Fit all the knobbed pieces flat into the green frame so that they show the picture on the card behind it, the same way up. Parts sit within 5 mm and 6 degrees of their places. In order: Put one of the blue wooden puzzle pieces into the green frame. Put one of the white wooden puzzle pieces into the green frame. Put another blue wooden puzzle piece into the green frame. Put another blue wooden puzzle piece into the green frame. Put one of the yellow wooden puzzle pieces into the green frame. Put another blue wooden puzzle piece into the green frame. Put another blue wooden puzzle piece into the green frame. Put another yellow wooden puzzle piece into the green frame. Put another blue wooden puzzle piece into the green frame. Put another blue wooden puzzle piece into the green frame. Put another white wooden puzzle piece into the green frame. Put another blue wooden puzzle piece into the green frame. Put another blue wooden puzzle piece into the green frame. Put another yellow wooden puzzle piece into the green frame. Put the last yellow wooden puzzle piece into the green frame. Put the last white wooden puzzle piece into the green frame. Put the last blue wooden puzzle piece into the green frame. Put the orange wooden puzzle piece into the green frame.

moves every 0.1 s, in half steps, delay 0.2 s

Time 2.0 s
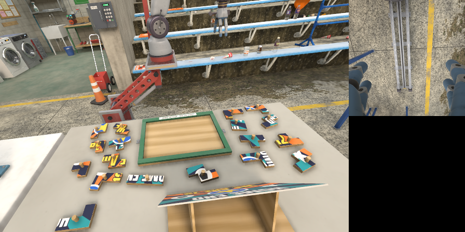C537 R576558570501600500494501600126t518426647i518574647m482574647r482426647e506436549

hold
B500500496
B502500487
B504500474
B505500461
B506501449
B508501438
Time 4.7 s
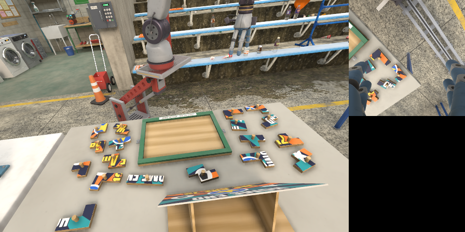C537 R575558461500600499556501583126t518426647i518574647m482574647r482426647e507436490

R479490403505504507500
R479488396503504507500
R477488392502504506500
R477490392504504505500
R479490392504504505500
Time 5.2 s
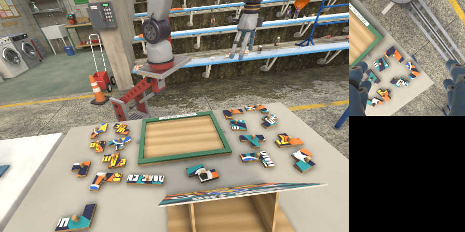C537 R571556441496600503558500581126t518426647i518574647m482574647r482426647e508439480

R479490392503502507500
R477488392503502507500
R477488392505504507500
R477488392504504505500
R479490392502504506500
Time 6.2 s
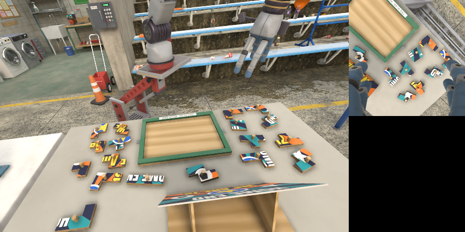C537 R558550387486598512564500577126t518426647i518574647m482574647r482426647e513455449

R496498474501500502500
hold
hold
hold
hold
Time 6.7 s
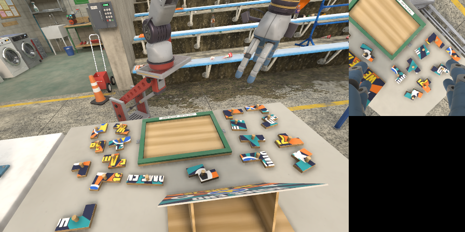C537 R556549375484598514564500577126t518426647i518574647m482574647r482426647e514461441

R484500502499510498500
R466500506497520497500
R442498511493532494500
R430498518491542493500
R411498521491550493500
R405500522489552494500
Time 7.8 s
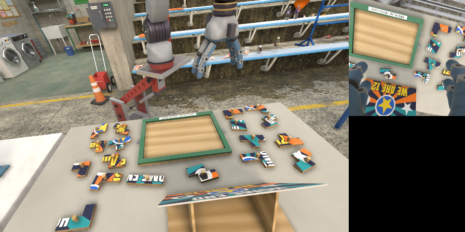C537 R526549382499600505596500528126t518426647i518574647m482574647r482426647e492443456

R476500505496514502500
R491500504
hold
R500500500
hold
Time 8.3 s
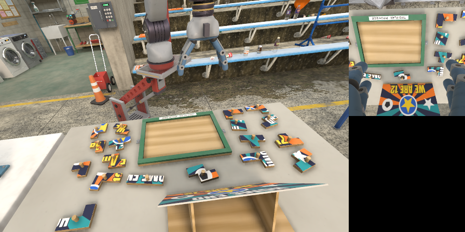C537 R516549385500600500600500508126t518426647i518574647m482574647r482426647e487439462

R497500499
R483500501502500499500
R464500502
R439500504504500498500
R420500505504500500500
R404500503507500501500
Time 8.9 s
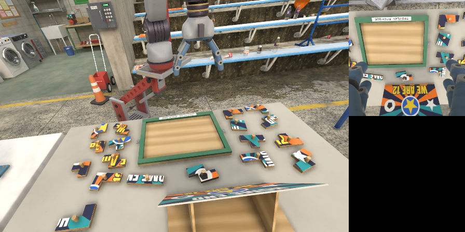C537 R513549385500600501600500508126t518426647i518574647m482574647r482426647e485439462

R398500505507500501500
R394500505507500501500
R395498507505500502500
R394500505507500501500
R394500505507500501500
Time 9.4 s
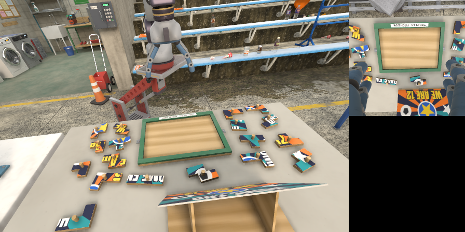C537 R486548387500600507600500508126t518426647i518574647m482574647r482426647e477437463

R394500505507500501500
R395500507505500502500
R394500505505500502500
R394500505507500501500
R394500505507500501500
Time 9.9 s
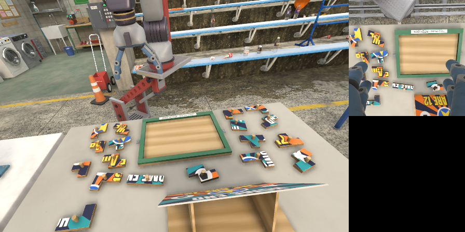C537 R462548389499599512600500508126t518426647i518574647m482574647r482426647e468438462

R394500505507500501500
R396500504505500502500
R398500505507500501500
R411502504
R430500503504500500500
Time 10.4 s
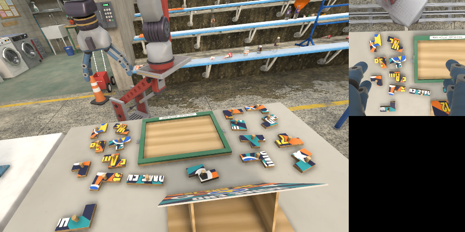C537 R432548391499598518600500508126t518426647i518574647m482574647r482426647e457440458

R456500503
R475500502
R490500502501500502500
hold
hold
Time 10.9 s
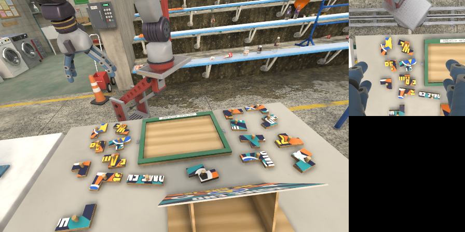C537 R419548391499598521600499508126t518426647i518574647m482574647r482426647e451443455

hold
R501504497
R503516497e507514495
R505532496e514530492
R507546497e518542491
R502552499e515544489
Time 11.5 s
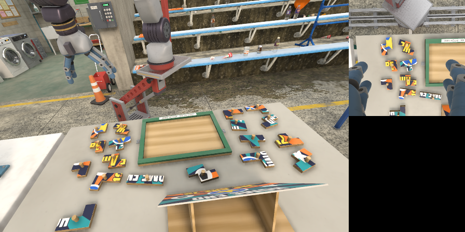C537 R418551391499598521600500508126t518426647i518574647m482574647r482426647e451444455

R500550500e513544490
R498548501e514542492
R498542501e513542495
R498542501e513542495
R498542501e511542495
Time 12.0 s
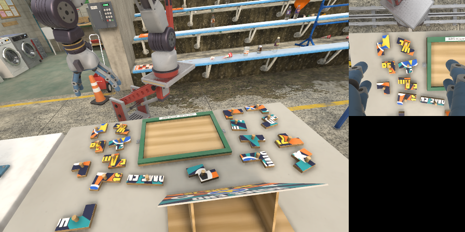C537 R419562391499598521600500508126t518426647i518574647m482574647r482426647e455455452

R496540502e512540497
R495528504e512538502
R497514503
R496502502
hold
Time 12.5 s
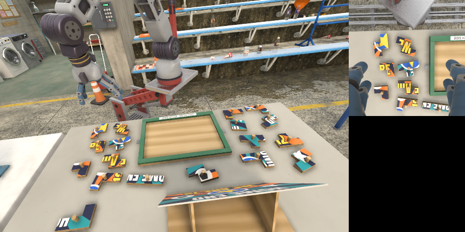C537 R418573391499598521600500508126t518426647i518574647m482574647r482426647e458465451

hold
hold
R500506485498500501500t500502500i500499500m500499500r500501500
R497512467496502500500t500505500i500495500m500495500r500505500
R495518441491504499500t500508500i500492500m500492500r500508500
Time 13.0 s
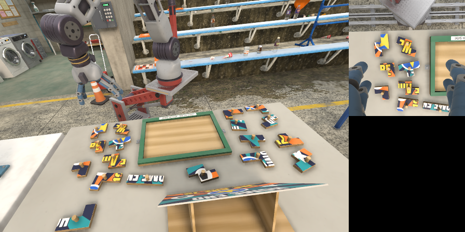C537 R418572391499598521600500508126t518426647i518574647m482574647r482426647e458466451

R494524427489504500500t500510500i500490500m500490500r500510500
R492530412488504498500t500510500i500490500m500490500r500510500
R490532407487506499500t500507500i500490500m500490500r500510500
R491532404485506500500t500505500i500490500m500490500r500510500
R493532403485506500500t500505500i500489500m500489500r500511500
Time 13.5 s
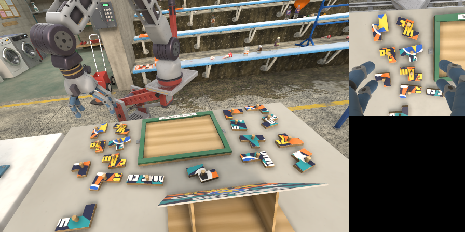C537 R416578374500599513600499505104t518440647i518560647m482560647r482440647e455472442

R491534404485504500500t500506500i500489500m500489500r500511500
R491536404485506500500t500507500i500489500m500489500r500511500
R492536406486506502500t500508500i500489500m500489500r500511500
R492538406486506502500t500508500i500489500m500489500r500511500
R492538406485504500500t500508500i500489500m500489500r500511500
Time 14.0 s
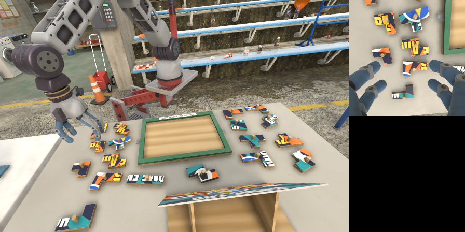C537 R414587349500600501600500500078t518450647i518544647m482544647r482456647e450484428

R490540407485506500500t500509500i500489500m500489500r500511500
R491542409486506502500t500509500i500494500m500494500r500506500
R493542410486506502500t500509500i500494500m500494500r500506500
R493546410486504502500t500510500i500495500m500495500r500505500
R492550412486504502500t500506500
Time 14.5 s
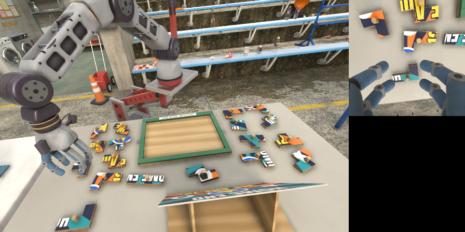C537 R411597325499599489600500495050t518464647i518530647m482530647r482470647e447501414

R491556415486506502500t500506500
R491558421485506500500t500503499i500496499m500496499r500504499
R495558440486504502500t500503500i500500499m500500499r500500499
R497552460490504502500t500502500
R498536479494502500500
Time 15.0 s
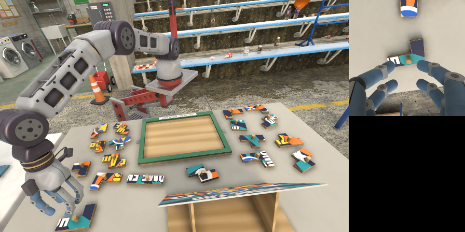C537 R409610303498597478600500491034t518473647i518524647m482524647r482476647e445524403

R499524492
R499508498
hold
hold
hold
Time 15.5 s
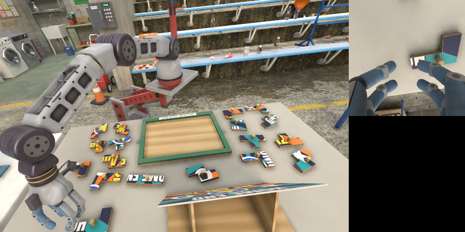C537 R409617299497597474599500489034t518475647i518525646m482525646r482475646e444533400

R504492500
R508486499
R522488495
R534498494504500500500
R551502492
R556502490504500500500
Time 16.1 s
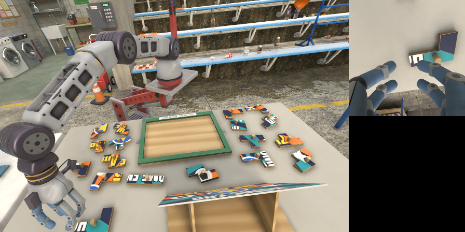C537 R410615298497596474599500489034t518475647i518525646m482525646r482475646e445531400

R553500491504500500500
R541502494
R528506495502500499500
R516510498
R508510499
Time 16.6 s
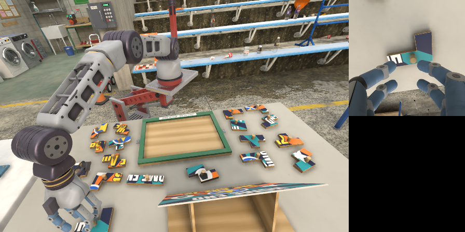C537 R424615296497597478599501489034t518475647i518525646m482525646r482475646e452531398

hold
hold
hold
R500516496t500502500i500499501m500499501r500501501
R500528494502502499500t500506500i500496501m500496501r500504501
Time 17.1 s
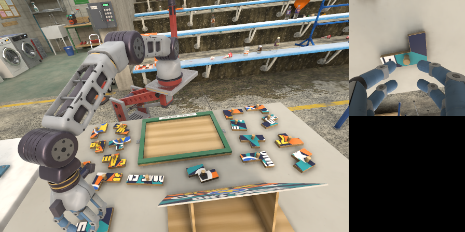C537 R426617296497597478599500489034t518475647i518525646m482525646r482475646e453532397

R500530494t500509500i500492500m500492500r500508500
R498516496t500510500i500490500m500490500r500510500
R499508498t500506500
R500504500t500505500i500495500m500495500r500505500
R500502500t500502499i500498499m500498499r500502499
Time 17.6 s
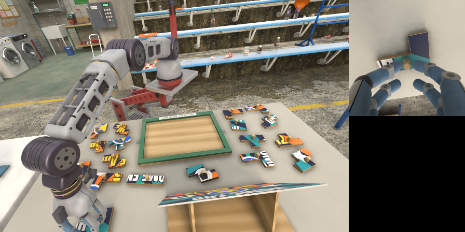C537 R426622295497598479599500489018t518484647i518518647m482518647r482482647e453537396

Rt500505498i500492497m500493497r500507497
Rt500509496i500486494m500487495r500513495
Rt500511495i500483493m500485494r500515494
Rt500511495
R500498500t500511495
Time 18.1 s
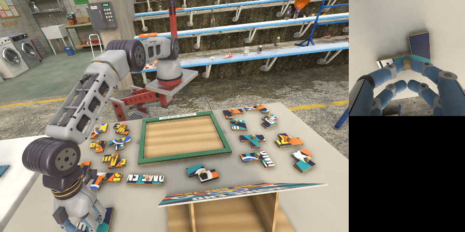C537 R426622295497598479599500489009t518489646i518513646m482507644r482493644e453538396

R500488500
R500472500
R505452502
R511438506
R527440517
R542452528
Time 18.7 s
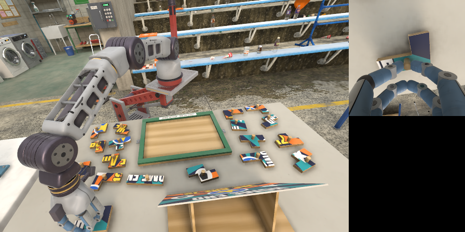C537 R426617295497598479599500489008t518489646i518513646m482506643r482494643e453535397

R560468540
R571482551
R582494557
R585498560
R587500559
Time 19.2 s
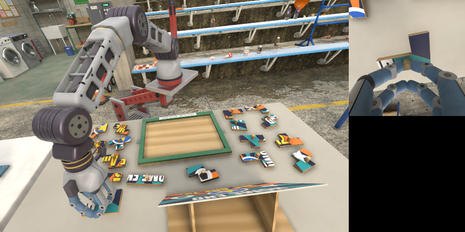C537 R438607303497598478599500489008t518489646i518513646m482506643r482494643e460513403

R588498561502498499500
R588498561
R587498559
R587500559
R587500559
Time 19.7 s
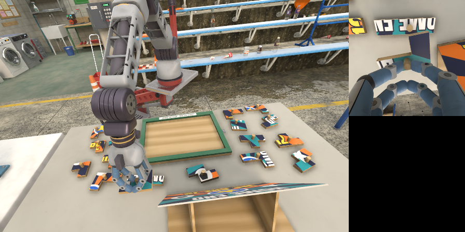C537 R458607317498598478599500490008t518489646i518513646m482506643r482494643e472496411

R588500561
R587500559
R587500559
R587498559
R588498561
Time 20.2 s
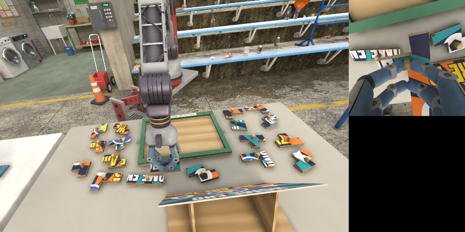C537 R483607333498598478599500490008t518489646i518513646m482506643r482494643e483485420

R588500561
R585500560
R584500558
R582498557
R576500553503498501500
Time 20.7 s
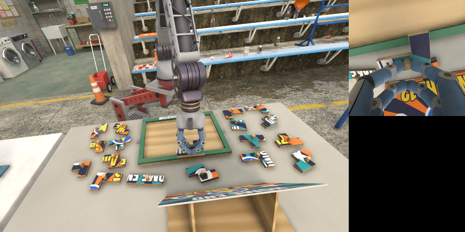C537 R503607347498598478599500490008t518489646i518513646m482506643r482494643e495479428

R563504543
R548512532
R533518521
R521524513
R509530507
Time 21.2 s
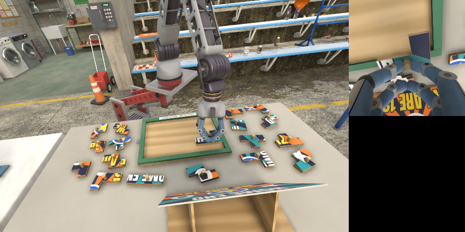C537 R522607360497598479600501491008t518489646i518513646m482506643r482494643e504476434

R502532504
R500522500
hold
hold
hold
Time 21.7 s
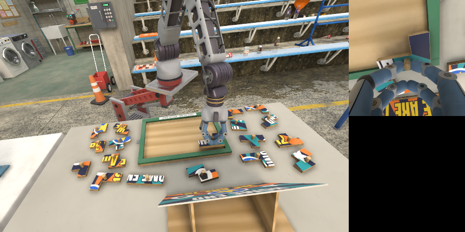C537 R526614363498598479600500491008t518489646i518513646m482506643r482494643e507479431

R501504502499500498500
R502512506
R500518504
R501518502
R500516500
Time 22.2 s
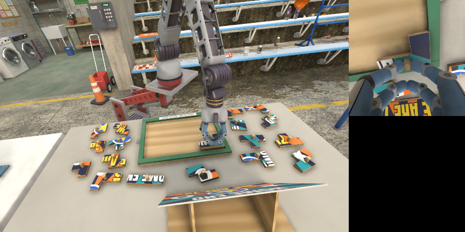C537 R526616363499598479600499491008t518489646i518513646m482506643r482494643e507480430

R502514499
R505510496
R510504492
hold
R503500497
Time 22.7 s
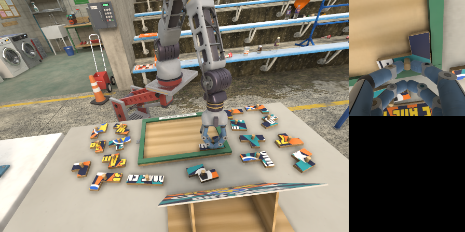C537 R527619363499598479600499491008t518489646i518513646m482506643r482494643e508482428

hold
hold
R500502500t500509496i500488495m500494497r500506497
Rt500503499i500496499m500498499r500502499
Rt500499500i500501500m500501500r500499500
hold
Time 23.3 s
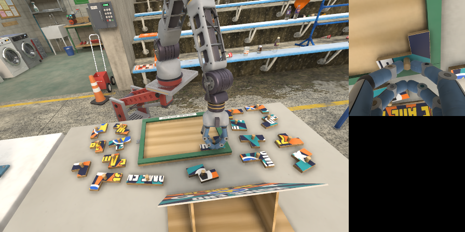C537 R527619362499598479600500491008t518489646i518513646m482506643r482494643e508482428

R500498500t500499500i500501500m500501500r500499500
R500492500m500501500r500499500
R495474498502500499500t500497500i500503500m500503500r500497500
R489462494t500493500i500506500m500508501r500492501
R472464485502504499500t500490500i500510500m500513502r500487502
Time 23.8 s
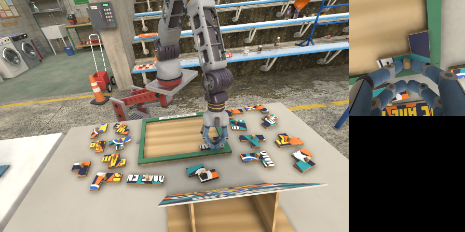C537 R527619362499598479600499491012t518486646i518515646m482508644r482492644e508482428

R456478477504508500500t500492500m500513502r500487502
R436490466506510500500
R422498458506512500500t500498500m500506501r500494501
R412502454508514499500
R407500454508514499500
